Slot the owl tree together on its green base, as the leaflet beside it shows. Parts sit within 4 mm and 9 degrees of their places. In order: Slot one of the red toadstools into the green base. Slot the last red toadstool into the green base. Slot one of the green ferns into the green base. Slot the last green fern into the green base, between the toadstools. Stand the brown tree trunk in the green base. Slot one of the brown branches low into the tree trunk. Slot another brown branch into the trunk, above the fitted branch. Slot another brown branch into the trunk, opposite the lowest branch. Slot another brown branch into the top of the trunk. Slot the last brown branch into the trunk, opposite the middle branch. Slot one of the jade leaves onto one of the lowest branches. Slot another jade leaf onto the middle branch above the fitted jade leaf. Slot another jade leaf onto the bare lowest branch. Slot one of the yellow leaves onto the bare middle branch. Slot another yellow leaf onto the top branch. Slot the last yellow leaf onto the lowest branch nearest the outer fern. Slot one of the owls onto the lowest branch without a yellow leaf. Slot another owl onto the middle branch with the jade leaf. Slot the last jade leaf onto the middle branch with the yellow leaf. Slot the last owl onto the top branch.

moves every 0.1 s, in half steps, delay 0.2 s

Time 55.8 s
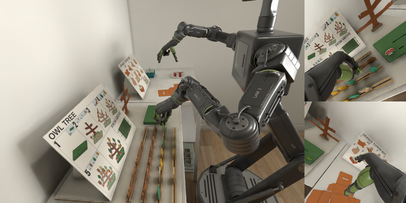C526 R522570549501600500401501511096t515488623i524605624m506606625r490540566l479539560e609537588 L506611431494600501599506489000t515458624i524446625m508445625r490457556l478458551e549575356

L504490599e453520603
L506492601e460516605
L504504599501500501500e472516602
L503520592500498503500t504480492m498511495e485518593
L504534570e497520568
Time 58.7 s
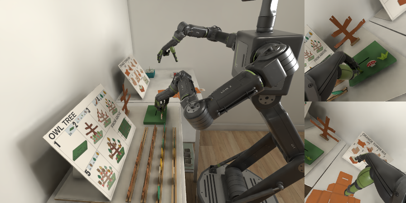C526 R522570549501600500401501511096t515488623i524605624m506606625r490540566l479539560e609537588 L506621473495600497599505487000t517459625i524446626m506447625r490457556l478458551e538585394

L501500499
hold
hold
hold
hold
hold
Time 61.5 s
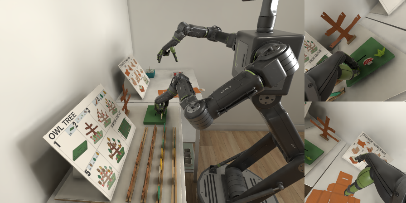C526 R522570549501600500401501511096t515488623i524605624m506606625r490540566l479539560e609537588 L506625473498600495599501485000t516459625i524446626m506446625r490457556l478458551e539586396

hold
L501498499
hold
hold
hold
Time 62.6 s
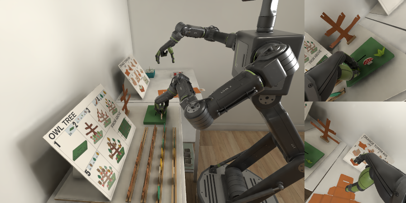C526 R514571543500600500401500511078t515500624i524590625m506595625r490540566l479539560e599536585 L506626473498600495599501484001t516461625i524445626m505445625r490457556l478458551e539586395

R424500426501500504500t500513500i500488500m500488500 L501494499t499513499i500492500m500490500r500501504l501503503
R427500426t500512500i500488500m500488500 L503476500t499512499m500495500r500502507l501502505
R427500426500500506500t500511500i500488500m500488500 L503458497t499504500l500501503
R424500426t500509500i500495500m500488500 L500444492501500501500t500499500m501501500r500500504l500500502
R424502426t500509500i500495500m500495500 L497440481t500497500r500500502l500500502
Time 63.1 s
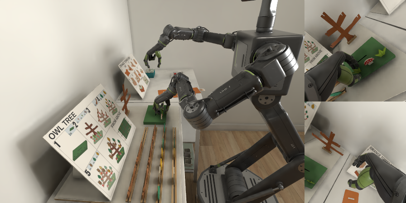C526 R493572523498600500401498511042t515518624i524573625m506576625r490540566l479539560e576534572 L506622473498600494599501485024t515474624i524436625m506436625r490459562l479461556e538585396

R422502425501500504500t500503500m500495500 L488458451503500500500r500500502
R422502425t500503500 L482480421506498500500r500500502e508486420
R424500426501500504500t500503499i500497499m500496499r500500499l500501499 L477494404508498500500r500500502l500500502e518488399
R424500426500498506500t501513497i499493499m500493498r500500497l500501498 L474496401510498502500r500501501e527488399
R425502430t500501500i499500500m501500500r499500500l500501500 L477498401508498500500r500501501e534486401
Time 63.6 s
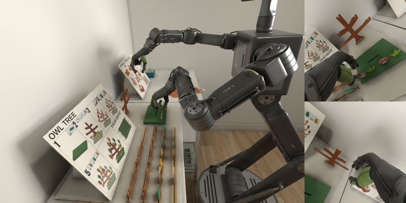C526 R471573504495600501401495511027t515525624i524567625m506567625r490540566l479539560e557534550 L502614458497600498599502486021t515471624i524435625m506436625r490459565l478461558e539580381

R429502435498500504500i500502501m500502501r500500501l500500501 L477498404507498502500l501500501
R441508445 L477500410507498502500
R455516460501500504500 L478502414507498502500
R474524478 L483508429506498500500
R492524494 L489516450506500500500
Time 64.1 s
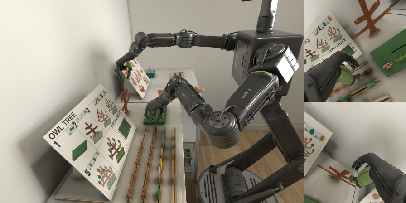C526 R453576488493600501401493510026t515527624i524567626m506567626r490540566l479539560e547535525 L495614433496600505599505488021t515471624i524435625m507436625r490460566l479461559e550576356

R501516504 L495522474
R503504506 L499522493
L500514500
L501504501
hold
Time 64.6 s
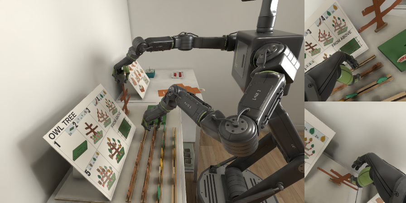C526 R452579487492600501401492510026t515527624i524567626m506568626r490540566l479539560e547537522 L493619426496600508599505488021t515471624i524435625m507436625r490460566l479461559e555576350

hold
hold
hold
R504498504
L503496506
R506498503
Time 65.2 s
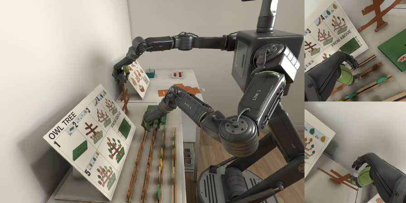C526 R452579487492600501401492510026t515527624i524567626m506568626r490540566l479539560e547537523 L493619425496600508599505488021t515471624i524435625m507436625r490460566l479461559e555576350

hold
hold
R504514507
R505532509
R504542507
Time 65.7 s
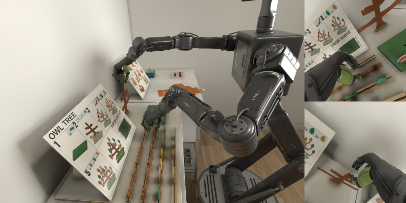C526 R452581487492600501401492510026t515527624i524567626m506568626r490540566l479539560e547538523 L493619426496600508599505488021t515471624i524435625m507436625r490460566l479461559e555576351

R503540503499502501500
R504534502
R504522502500500500500
R504510502
hold
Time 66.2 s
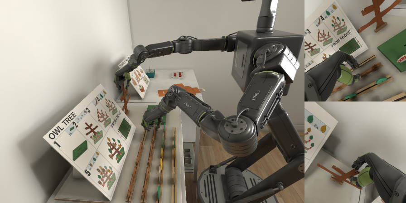C526 R452591488492600501401492511026t515527624i524567626m506568626r490540566l479539560e547543525 L493619426496600508599505488021t515471624i524435625m507436625r490460566l479461559e555576351

R504498502
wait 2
Rt500505500i500494500m500494500
hold
Rt500505500i500493500
Rt500504500i500493499m500494499
Rt500504500i500493500m500494500
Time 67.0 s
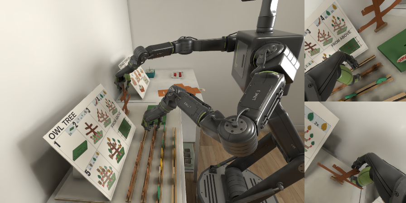C526 R452591488492600501401492511017t515530624i524562626m506563626r490540566l479539560e547543525 L493619426496600508599505488021t515471624i524435625m507436625r490460566l479461559e555576351

Rt500504500i500494500
Rt500504500i500495500m500495500
Rt500504500i500495500m500495500
Rt500505500m500495500
Rt500505500m500496500
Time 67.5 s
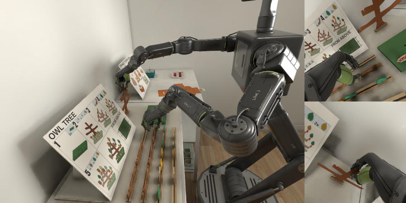C526 R452591488492600501401492511004t515536624i524554626m506555625r490540566l479539560e547543525 L493619426496600508599505488021t515471624i524435625m507436625r490460566l479461559e555576351

Rt500505498i499495498m500498498r500500499l500500499
Rt501513494i498491496m500495496r500500497l500500497
Rt502521491i497488495m499491494
Rt503523490r500500497l501500497
Rr500500497l501501498
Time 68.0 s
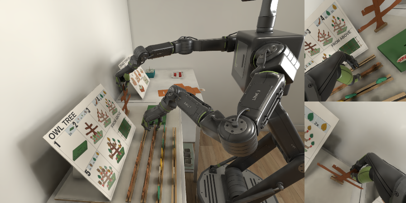C526 R452591488492600501401492511000t515538624i524551626m506552625r490540565l478539558e547543525 L493619426496600508599505488021t515471624i524435625m507436625r490460566l479461559e555576351

Ri496488495l501501498
R504494502r500500497l500500498
R504486502r500500497l500500498
R504474502
R504464502r500501497l500501498
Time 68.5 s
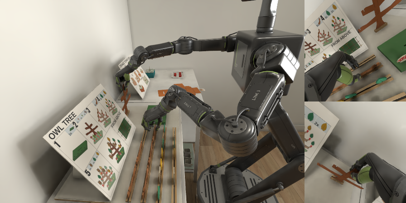C526 R452590488492600501401492511000t516539624i526551626m505552624r491540560l479540554e547543525 L493619426496600508599505488021t515471624i524435625m507436625r490460566l479461559e555576351

R504462502
R504468502
R504476502i495489495r499501499l500501498
hold
hold
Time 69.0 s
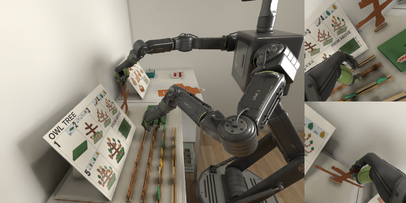C526 R452583488492600501401492511000t515539624i526550625m505552625r490541557l479541552e547539525 L493619426496600508599505488021t515471624i524435625m507436625r490460566l479461559e555576351

Rr500501499
hold
R507496502
R526494498
R548492496500502500500
R574492495500504500500
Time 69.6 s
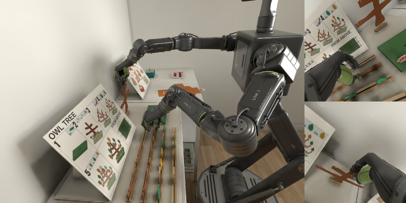C526 R453582488492600501401492511000t515539624i525550625m505552625r490542556l478542551e548538527 L493619426496600508599505488021t515471624i524435625m507436625r490460566l479461559e555576351

R592492491500506500500i495488494r500501500
R602490487499506499500
R604490486500504497500
R600492487500504497500
R595494488500506497500
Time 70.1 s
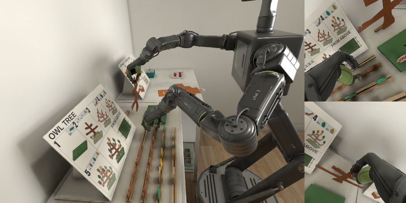C526 R475580485492600501401492515000t514539624i522551625m505552625r490543556l478542551e553535542 L493619426496600508599505488021t515471624i524435625m507436625r490460566l479461559e555576351

R581502491
R563512494500502497500
R536518497500502497500
R514518501
R504514499
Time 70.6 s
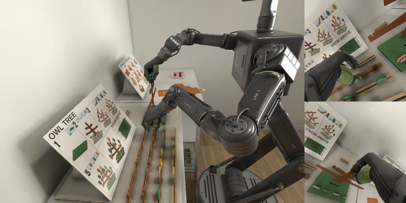C526 R496582482493600501402493518000t514539624i522551625m505552625r490543556l478542551e555534547 L493619426496600508599505488021t515471624i524435625m507436625r490460566l479461559e555576351

R503508500
hold
R504498502
hold
hold
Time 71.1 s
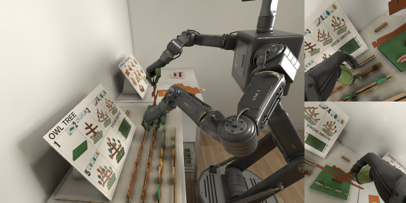C526 R496584482494600501402494519000t514539624i522551625m505552625r490543556l478542551e555536547 L493619426496600508599505488021t515471624i524435625m507436625r490460566l479461559e555576351

hold
hold
R501498501
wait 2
R503502500499496501500
R504504502497492503500
R504504502499492501500
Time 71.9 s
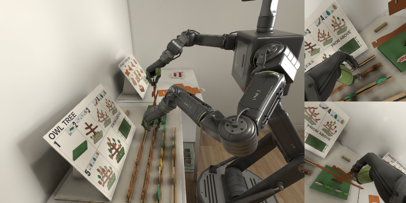C526 R496585481493600501402493518000t514539624i522551625m505552625r490543556l478542551e555536547 L493619426496600508599505488021t515471624i524435625m507436625r490460566l479461559e555576351

R504502502
hold
hold
R501498501
hold
hold
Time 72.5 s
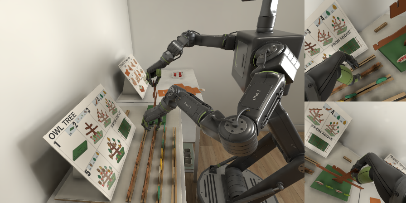C526 R496586481493600500401493514000t514539624i522551625m505552625r490543556l478542551e556537549 L493619426496600508599505488021t515471624i524435625m507436625r490460566l479461559e555576351

hold
R503498503
R506500503
R506502503t503521491i498488495m500492496
R503504503
R501504501
R501506501
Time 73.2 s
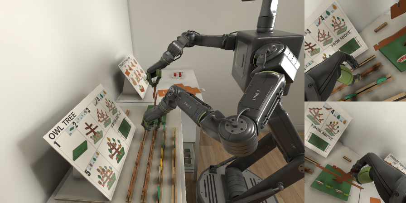C526 R497587481493600500401493514000t514539624i522551626m505552625r490543556l478542551e556537549 L493619426496600508599505488021t515471624i524435625m507436625r490460566l479461559e555576351

R503508503
R504508502
R504508502
R501510501
R501510501
